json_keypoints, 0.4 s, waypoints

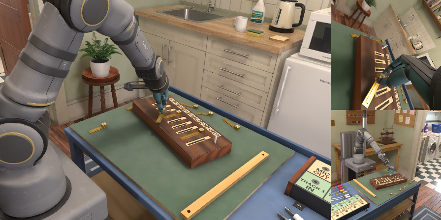R 519 83 88, 12 -10 -99, 85 52 5, 5, tips 13 26 105, 13 50 106, 6 37 54. Base. Camera -59 -483 540, 63 60 -49, 71 -70 5
{"arm": {"points": [505.1, 94.8, 207.0, 508.6, 76.1, 87.9, 529.9, 89.0, 89.1], "thumb": [12.9, 26.3, 105.0], "index": [13.0, 50.4, 105.5], "middle": [5.9, 37.3, 54.5]}, "base": [0.0, 0.0, 0.000]}

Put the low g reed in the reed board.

{"arm": {"points": [541.0, 71.4, 209.9, 541.1, 49.3, 91.6, 561.0, 51.5, 92.9], "thumb": [12.9, 34.3, 102.0], "index": [14.1, 42.2, 103.2], "middle": [5.8, 37.3, 54.4]}}
